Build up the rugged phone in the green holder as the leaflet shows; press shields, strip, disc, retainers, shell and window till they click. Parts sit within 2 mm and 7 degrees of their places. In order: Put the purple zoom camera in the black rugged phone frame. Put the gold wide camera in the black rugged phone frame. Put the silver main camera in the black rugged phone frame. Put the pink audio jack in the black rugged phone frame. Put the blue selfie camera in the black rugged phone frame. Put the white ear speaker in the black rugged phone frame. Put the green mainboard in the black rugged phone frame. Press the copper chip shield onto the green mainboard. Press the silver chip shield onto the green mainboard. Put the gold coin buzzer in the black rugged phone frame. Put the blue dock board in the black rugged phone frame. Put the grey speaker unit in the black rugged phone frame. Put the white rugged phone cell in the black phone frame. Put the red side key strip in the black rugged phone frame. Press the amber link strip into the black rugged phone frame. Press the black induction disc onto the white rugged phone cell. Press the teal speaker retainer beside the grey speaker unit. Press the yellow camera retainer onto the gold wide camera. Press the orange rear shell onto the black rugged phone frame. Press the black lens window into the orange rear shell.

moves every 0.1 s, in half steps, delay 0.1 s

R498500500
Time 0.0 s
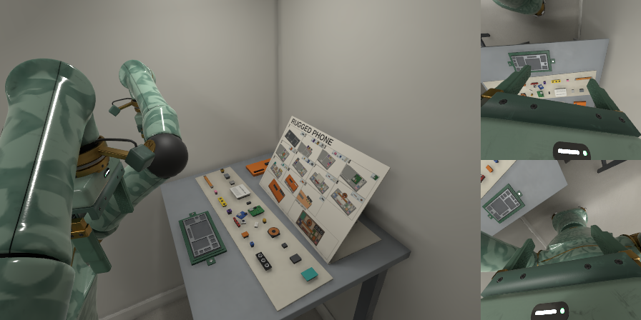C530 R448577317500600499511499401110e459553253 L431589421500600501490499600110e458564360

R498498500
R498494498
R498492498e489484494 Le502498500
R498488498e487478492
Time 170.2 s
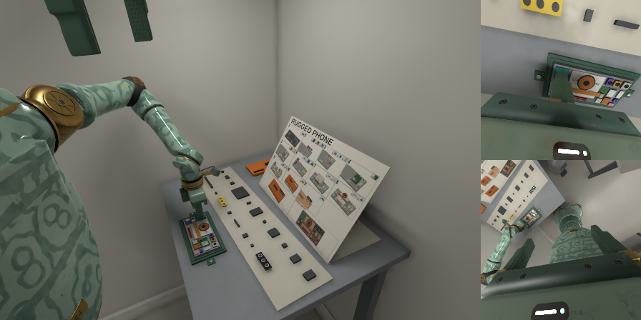C530 R472509315499600500495500400110e443479255 L457650409501600501540500408000e413549444

L500486502
L509474509500502500500
L514470510500504498500
L511480508500514500500
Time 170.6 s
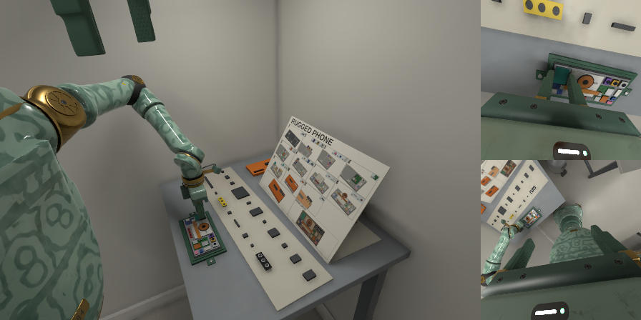C530 R473510316499600499495499400110e443479255 L458646410500600500539500408027e412547445

L511488508500524500500
L511492508500532500500
L509492509500536500500
L509490507500536500500
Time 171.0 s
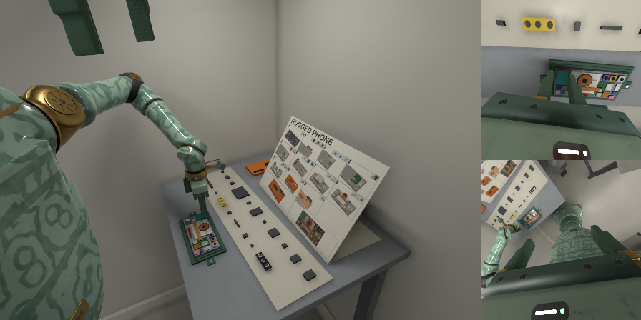C530 R473510316499600499495499400110e443479255 L461644412500600500520500402027e412546445

L511490508500536500500
L512492512500536500500
L512494514500536498500
L512494514500536498500
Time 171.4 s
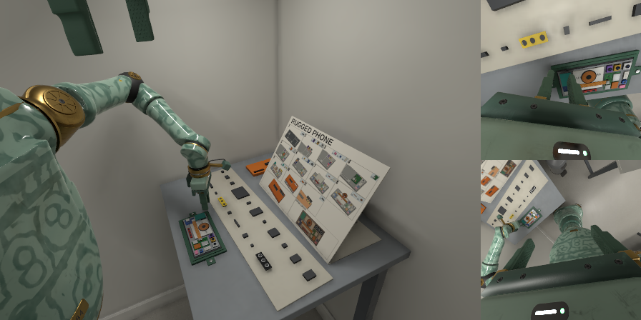C530 R473509316499600499495499400110e443479255 L463642414500600500492500400027e412545445

L512494514500536500500
L513494516500536500500
L513494518500536500500
L513496518500536500500
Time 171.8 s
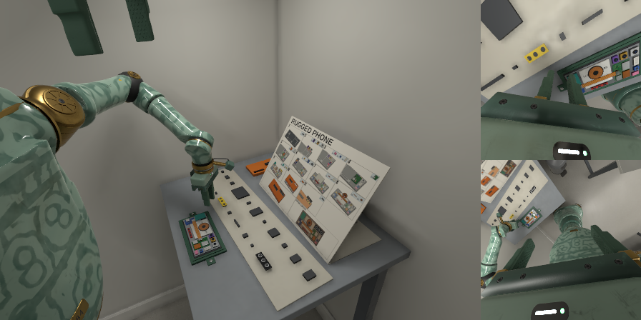C530 R473509316499600500495499400110e443479255 L466641418500600500465500406027e412545445

L513498518500536500500
L511498518500536500500
L511498518500536500500
L513498520500536500500
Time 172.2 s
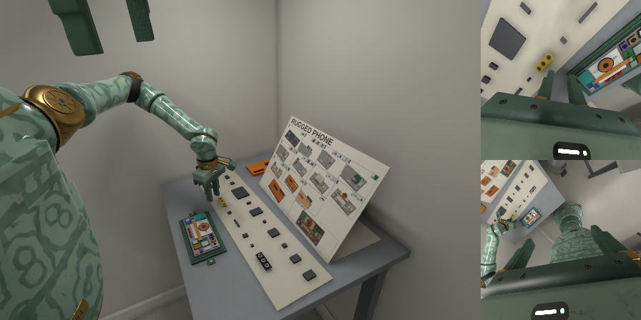C530 R473509316499600499495499400110e443479255 L469640422500600500440500420027e413546445

L513500520500536498500
L511502518500536498500
L509502517500534500500
L508502513500530500500
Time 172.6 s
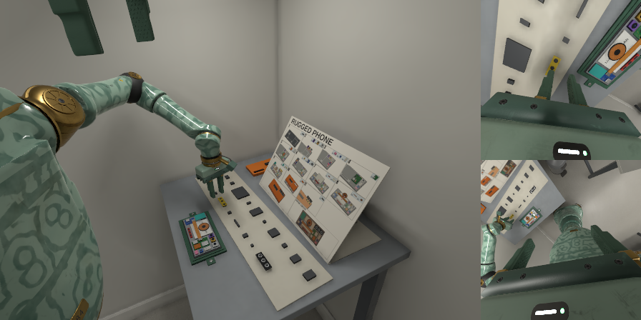C530 R473509316499600499495499400110e443479255 L472640427500600500420500439027e414546444

L505504507500524500500
L503504506500518500500
L500502502500512500500
L500500500
